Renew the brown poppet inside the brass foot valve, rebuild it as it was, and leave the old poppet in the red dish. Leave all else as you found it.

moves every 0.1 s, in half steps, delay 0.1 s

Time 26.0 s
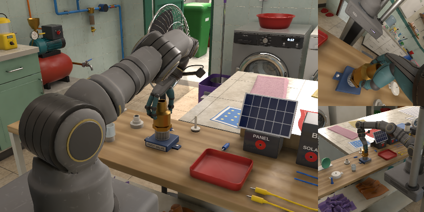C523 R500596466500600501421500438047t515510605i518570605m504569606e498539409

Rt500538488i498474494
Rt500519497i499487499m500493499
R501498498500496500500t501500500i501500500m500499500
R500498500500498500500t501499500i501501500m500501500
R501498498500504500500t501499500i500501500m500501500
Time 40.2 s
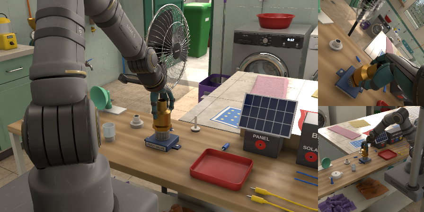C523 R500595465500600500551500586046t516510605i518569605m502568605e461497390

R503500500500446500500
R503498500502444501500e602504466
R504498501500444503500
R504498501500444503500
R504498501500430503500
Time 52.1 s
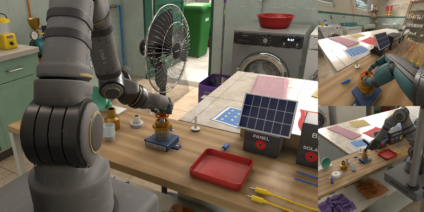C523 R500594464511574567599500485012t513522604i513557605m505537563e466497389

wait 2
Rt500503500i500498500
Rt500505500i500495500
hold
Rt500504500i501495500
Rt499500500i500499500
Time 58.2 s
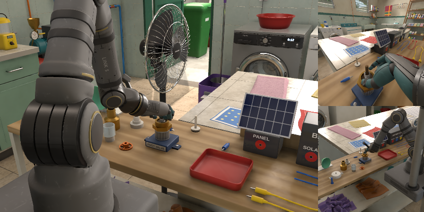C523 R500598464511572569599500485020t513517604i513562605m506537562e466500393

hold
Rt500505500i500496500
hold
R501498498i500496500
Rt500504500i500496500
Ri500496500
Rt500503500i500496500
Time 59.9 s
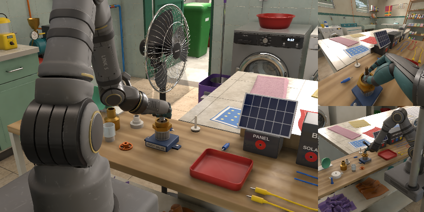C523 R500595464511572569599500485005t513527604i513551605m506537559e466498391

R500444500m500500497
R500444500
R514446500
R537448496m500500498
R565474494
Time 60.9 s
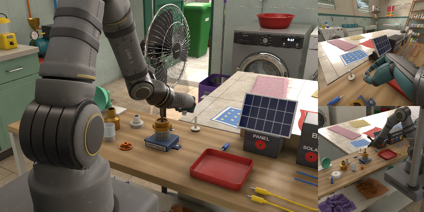C523 R521598462508572569599499489005t513527604i513551605m506537554e474500392

R560612491502492501500
R538596495
R517572497
R506546499
R501524498
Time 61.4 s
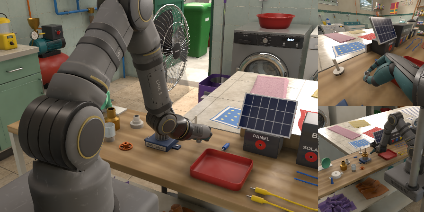C523 R529617461505571570600500492005t513527604i513551605m506537554e485513403

hold
hold
hold
R500502500500502500500t500503499i500497499
R500502500500504500500t500499500i500499500
Ri500501500
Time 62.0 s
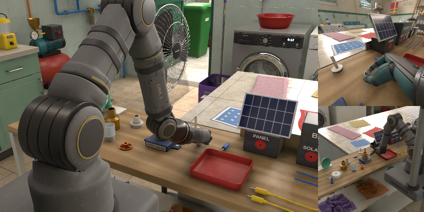C523 R529618461506571570600500491005t513526604i513552605m506537554e485514403

R500500500499498502500t500498500i500502500
R503500500499500502500t500498500i500502500
R502496497500502500500t500497500i500503500
R501482488500502500500t500496500i500505500m500500502
R497464476500498500500m500500503
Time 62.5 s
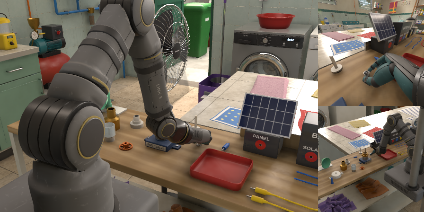C523 R529618460507572569600500490011t513522604i513556605m506537555e485514403

R492434473500496500500t500497500i500503500m500500505
R486408475500498500500i500502500m500500505
R470384487m499500504
R451378497498504499500m499500503
R422396507497506500500
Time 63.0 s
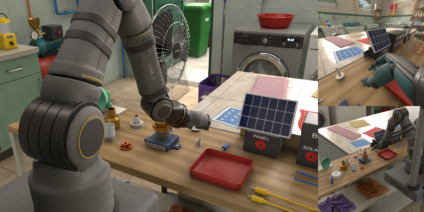C523 R526600456506572570600500491015t513520604i513559605m505537561e480502393

R397424511497508500500m500500501
R380456514496508502500
R383482518496508502500
R422510528496508502500
R465532536
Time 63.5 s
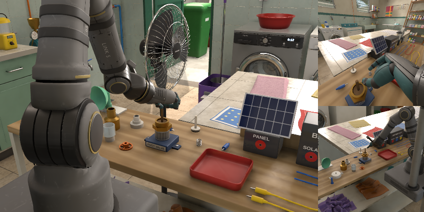C523 R503587458510573567599500486016t513520604i513559605m505536562e466493381

R494536533
R504526522
R505512511
hold
hold
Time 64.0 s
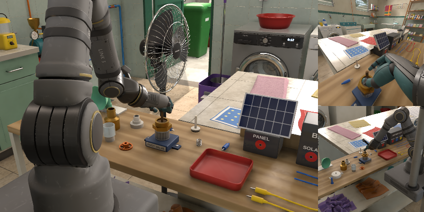C523 R500593464511574567599500484016t513520604i513559605m505536562e465497389

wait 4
Rt500504500i500496500
hold
Ri500496500
Rt500503500i500495500
Rt500503500
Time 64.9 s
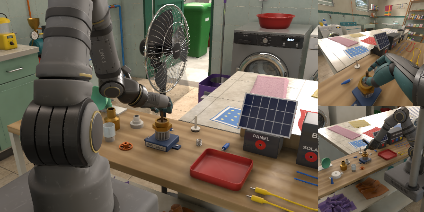C523 R500593464511574567599500484009t513524604i513555605m505536562e465497389

Ri500495500
Rt500503500i500495500
Rt500503500i500495500
Rt500503500i501495500
Rt500503501i501495500
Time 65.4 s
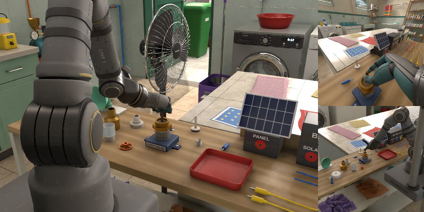C523 R500593464511574567599500484002t513528604i513548606m505537562e465497389

Rt500503500i501495499
Rt500501500i500497499
Rt500505498i500494498m500500499
Rt500507498i501493498m500500497
R502494501t500508498i501492498
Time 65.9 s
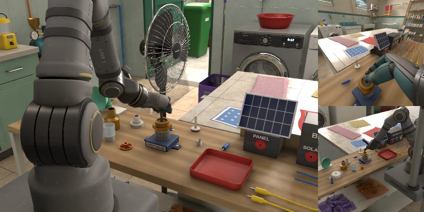C523 R500593464511574567599500484000t513529604i514545606m505537561e465497389

R500484500m500500497
R500474500t501507498m500500497
R501468498
R506464495
R515458486m500500497
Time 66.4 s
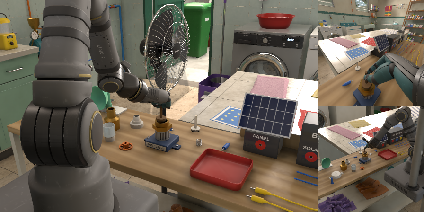C523 R500588464511574567599500484000t513529604i514545606m505537557e465495385

R530466467500502500500
R549484444500508500500
R564510425500520500500
R573528417500532500500
R574538415500540500500
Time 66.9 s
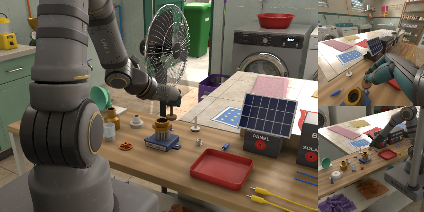C523 R509585453515574566597500477000t513529604i514545606m505537554e466492378

R575542413500544500500
R574542415500546500500
R574542415501546498500
R570540420500544497500
R565536424498540499500
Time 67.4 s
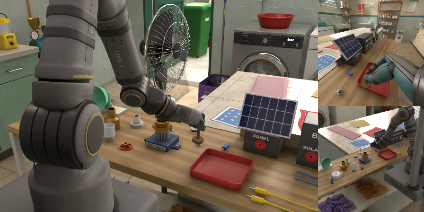C523 R528595432539573556582500443000t513529604i514545606m505537554e471495384

R555530438500532500500
R539522454500524500500
R524514473500514500500
hold
hold
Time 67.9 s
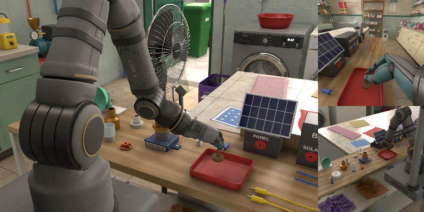C523 R537600423548573549572500430000t513529604i514545606m505537554e474497388

R503500500500502500500
hold
hold
hold
R498512499497500498500
R497526498495500494500
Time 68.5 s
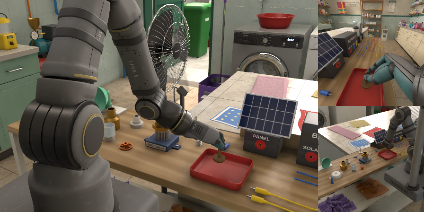C523 R537600423548573548571500430000t513529604i514545606m505537554e474498388

R497540498
R498544499
R500538500
R500526500
R500514500
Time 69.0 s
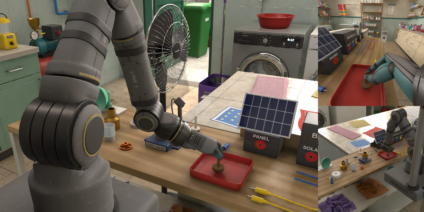C523 R537607422550573547571496430000t513529604i514545606m505537554e476503396

hold
hold
hold
R503500500500502500500t501505498i501495498m500501500
R503500500500504500500t500502499i500498499m500501500
R502500501500502500500t500499500i500501500m500499500
